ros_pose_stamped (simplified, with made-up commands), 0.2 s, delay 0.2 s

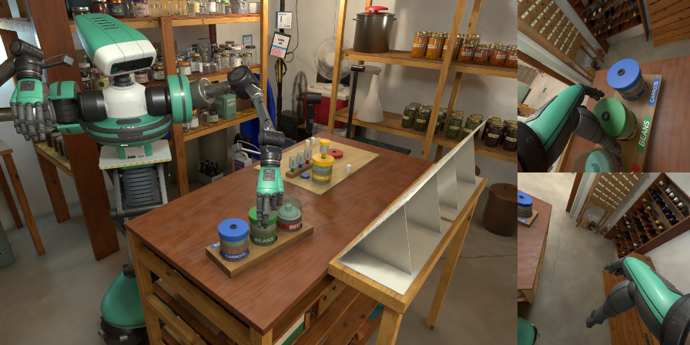R 375 -210 358, 0 0 -100, 100 0 0, 96, tips 15 -12 123, 21 106 124, 4 106 125, -13 107 122, -28 104 102. L 631 360 122, -1 -1 -100, -93 37 1, 96, tips 15 12 123, 24 -105 125, 6 -104 125, -10 -40 63, -22 -40 56. Base. Camera 1440 76 686, -85 28 -45, 31 95 0
right_pose: {position: {x: 0.3752, y: -0.2103, z: 0.3584}, orientation: {x: 0.707, y: 0.707, z: -0.001, w: 0.000}}
right_gripper: {position: 0.0960}
right_thumb: {thumb_x: 0.0150, thumb_y: -0.0120, thumb_z: 0.1231}
right_index: {index_x: 0.0211, index_y: 0.1057, index_z: 0.1242}
right_middle: {middle_x: 0.0040, middle_y: 0.1063, middle_z: 0.1253}
right_ring: {ring_x: -0.0125, ring_y: 0.1067, ring_z: 0.1216}
right_little: {little_x: -0.0281, little_y: 0.1044, little_z: 0.1022}
left_pose: {position: {x: 0.6310, y: 0.3599, z: 0.1220}, orientation: {x: 0.562, y: -0.827, z: -0.001, w: 0.007}}
left_gripper: {position: 0.0960}
left_thumb: {thumb_x: 0.0148, thumb_y: 0.0117, thumb_z: 0.1231}
left_index: {index_x: 0.0237, index_y: -0.1046, index_z: 0.1247}
left_middle: {middle_x: 0.0065, middle_y: -0.1044, middle_z: 0.1255}
left_ring: {ring_x: -0.0101, ring_y: -0.0401, ring_z: 0.0634}
left_little: {little_x: -0.0216, little_y: -0.0398, little_z: 0.0558}
base: {forward: 0.0000, left: 0.0000, turn_left: 0.000}

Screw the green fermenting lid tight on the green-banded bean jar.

right_pose: {position: {x: 0.3753, y: -0.2110, z: 0.3580}, orientation: {x: 0.707, y: 0.707, z: -0.001, w: 0.000}}
left_pose: {position: {x: 0.6288, y: 0.3600, z: 0.1213}, orientation: {x: 0.740, y: -0.672, z: 0.001, w: 0.009}}
left_thumb: {thumb_x: 0.0149, thumb_y: 0.0109, thumb_z: 0.1235}
left_index: {index_x: 0.0235, index_y: -0.1043, index_z: 0.1249}
left_middle: {middle_x: 0.0065, middle_y: -0.1050, middle_z: 0.1254}
left_ring: {ring_x: -0.0101, ring_y: -0.0402, ring_z: 0.0649}
left_little: {little_x: -0.0216, little_y: -0.0398, little_z: 0.0581}
base: {forward: 0.0002, left: 0.0000, turn_left: 0.000}
